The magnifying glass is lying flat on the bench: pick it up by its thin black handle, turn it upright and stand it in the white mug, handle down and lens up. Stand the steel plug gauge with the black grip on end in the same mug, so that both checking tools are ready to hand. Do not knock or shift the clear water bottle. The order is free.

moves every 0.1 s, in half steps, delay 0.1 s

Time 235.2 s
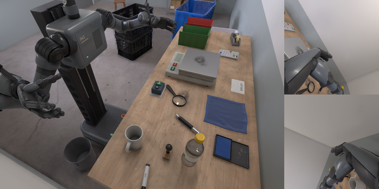C546 R429581333597484516519519404096t517487622i529606624m506607625r482607621e348654396 L527589468501485401401489501096t517513622i529394624m506393625r482393621e451635575

hold
Rm500498500
Rm500481499r501490501
Rm500456486r504458495
Ri500499500m500445464r505437468
Rm500458457r504448448
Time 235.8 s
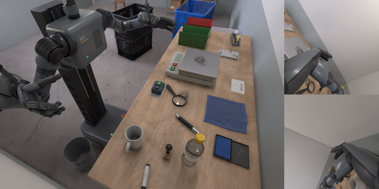C546 R429581333597484516519519404086t517487622i529606624m506574618r485579620e348654396 L527589468501485401401489501096t517513622i529394624m506393625r482393621e451635575

Rm500481469r501476454
Rr500496476
Rm500498493r500500492
Ri500499501m500500495
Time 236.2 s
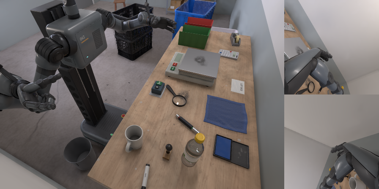C546 R429581333597484516519519404071t517487622i529605624m506544579r487540569e348654396 L527589468501485401401489501096t517513622i529394624m506393625r482393621e451635575

R504496501504498495500t500506502i499489502
R510488501508492488500t500511502i498484500
R520478503516486476500t500512502
R528470503525480464500t500511499i499490492
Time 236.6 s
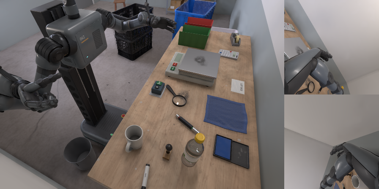C546 R431579333596477519524521405056t517495624i528591625m506544575r487540567e349655395 L527589468501485401401489501096t517513622i529394624m506393625r482393621e451635575

R533464503530474460500t500510494i499489486
R534464501533472458500t500510490i499489486
R530466497535474459500t500512485i500497493
R529468495538474462500t500510488i500497497
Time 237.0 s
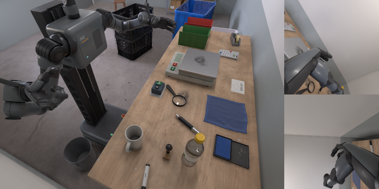C546 R437570334579445527549531419035t517509617i527577610m506544575r487540567e360658391 L527589468501485401401489501096t517513622i529394624m506393625r482393621e451635575

R530472491539472465500t500506501i499494498m500500499r500500499
R531476489539472465500t500498500i500498499m500499500
R533480484541472465500t500505497i500497499
R534484482542472470500t501514492i499491497m500500498r500501498
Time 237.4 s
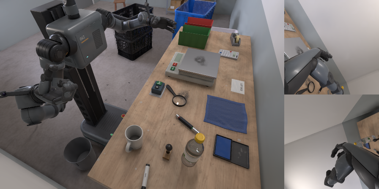C546 R443563332556420521573536442027t517515612i526574608m506544575r487540566e372661388 L527589468501485401401489501096t517513622i529394624m506393625r482393621e451635575

R536490480543472472500t500499498i500501501m500501500r500500501
R539494479545472473500t500496500i500504501r500500501
R546498477546472475500m500500501
R550502477547472478500
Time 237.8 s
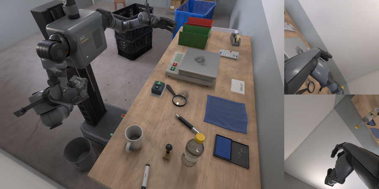C546 R450561326535406501590533472024t517518608i526574609m506544575r487540567e383662387 L527589468501485401401489501096t517513622i529394624m506393625r482393621e451635575

R554508478549470480500
R558512479548470482500e538498500
R565518482549470485500
R571524484551472487500
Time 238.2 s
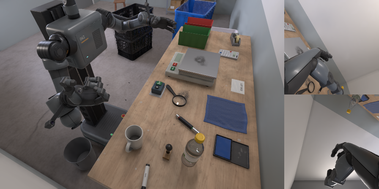C546 R462563321524407473597523504026t517517608i527575609m506544575r487540567e392662387 L527589468501485401401489501096t517513622i529394624m506393625r482393621e451635575

R576530487552472490500
R579532491551470492500
R583538496551470494500
R588544502550472496500
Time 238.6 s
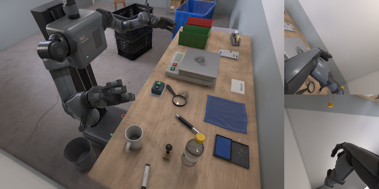C546 R479570317526421445594509532026t517517608i527575609m506544575r487540567e397661385 L527589468501485401401489501096t517513622i529394624m506393625r482393621e451635575

R589548506551474500500
R587550512549474504500
R585552518547476505500
R583554523544478506500
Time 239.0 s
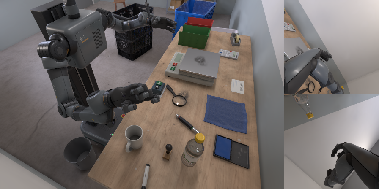C546 R501582319541449424585492552026t517517608i527575609m506544575r487540567e394654373 L527589468501485401401489501096t517513622i529394624m506393625r482393621e451635575

R579558528542478508500
R574562531543480510500
R573562535542482514500
R570564536539484515500
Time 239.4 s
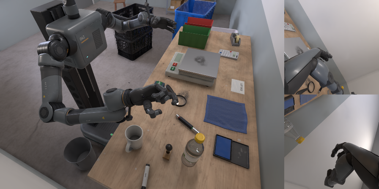C546 R517594325553474420579481559026t517517608i527575609m506544575r487540567e389641359 L527589468501485401401489501096t517513622i529394624m506393625r482393621e451635575

R566568543539484515500
R562568548539486517500
R558570549535488520500
R551572549535488520500
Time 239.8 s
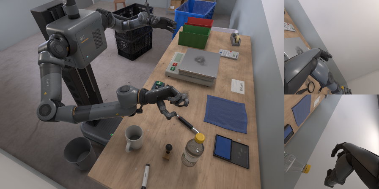C546 R531610334563504422575473560026t517517608i527575609m506544575r487540567e395631352 L527589468501485401401489500096t517513622i529394624m506393625r482393621e451635575

R546574551535490522500
R541574554534492524500
R537576554532494525500e539468492
R530580556531494527500e539472496
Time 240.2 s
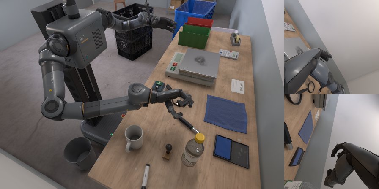C546 R541628346565533431576471558026t517517608i527575609m506544575r487540567e403625351 L527589468501485401401489500096t517513622i529394624m506393625r482393621e451635575

R522582554532498530500e538474500
R516584554532500532500e539478503
R509586554529502533500e540482505
R502586551527504534500e537486508
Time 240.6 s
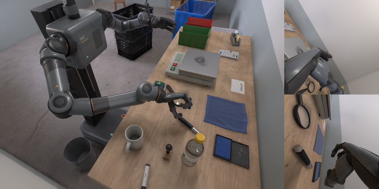C546 R545650359552564444583478552026t517517608i527575609m506544575r487540567e414620351 L527589468501485401401489500096t517513622i529394624m506393625r482393621e451635575

R499574542522504530500e532492511
R495554528516502522500e523494508
R497532516510502514500e513494504
R498510506
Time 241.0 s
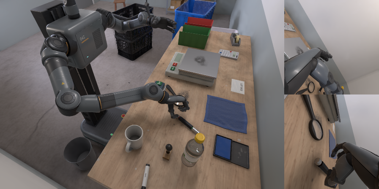C546 R544663366539578451587486548026t517517608i527575609m506544575r487540567e419619353 L527589468501485401401489501096t517513622i529394624m506393625r482393621e451635575

hold
hold
R500500500
R501508498
R502518494500502500500
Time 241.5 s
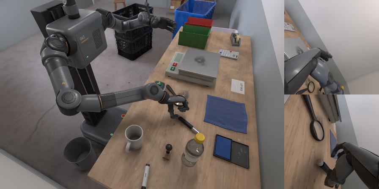C546 R544663366538579452587487548026t517517608i527575609m506544575r487540567e420618353 L527589468501485401401489501096t517513622i529394624m506393625r482393621e451635575

R503528491500504500500
R505532491501506498500
R504532493
R502528494
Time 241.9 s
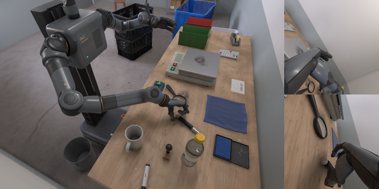C546 R545668365537579451588487545026t517517608i527575609m506544575r487540567e420622355 L527589468501485401401489501096t517513622i529394624m506393625r482393621e451635575

R502518494
R501512498
R500506500
hold
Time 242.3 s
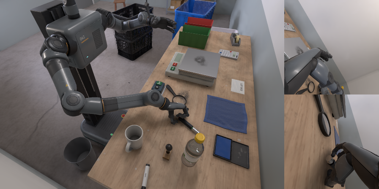C546 R545673364537579451588486545026t517517607i527575609m506544575r487540567e421624356 L527589468501485401401489501096t517513622i529394624m506393625r482393621e451635575

hold
Rt500505500i499495500
hold
hold
Ri500495500
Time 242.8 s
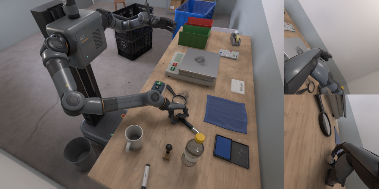C546 R545673364537579451588486545020t517521607i526571609m506544575r487540567e421624356 L527589468501485401401489501096t517513622i529394624m506393625r482393621e451635575

Rt501502500i500495500
Ri500495500
Rt500503500i499495500
Rt500503500i499495500
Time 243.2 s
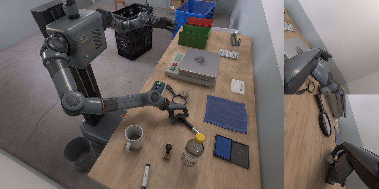C546 R545673364537579451588486545015t517523607i526566609m506544575r487540567e421624356 L527589468501485401401489501096t517513622i529394624m506393625r482393621e451635575

Rt500504500i500495500
Rt500499500i500499500
Rt501508497i499492496m500500499r500500499
Rt502518493i499484490m500500497r500500497
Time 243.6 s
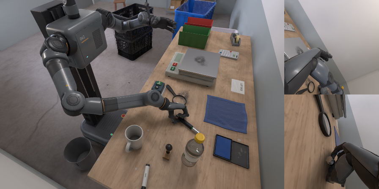C546 R545673364537579451588486545012t517525608i525563609m506544575r487540567e421624356 L527589468501485401401489501096t517513622i529394624m506393625r482393621e451635575

Rt503521492i499482489
Rt502514495i499487493m500500497r500500497
R500496500501502503500t502510497i499491496m500500497r500500497
R498490499505506504500t502511496i499490495m500500497r500500497
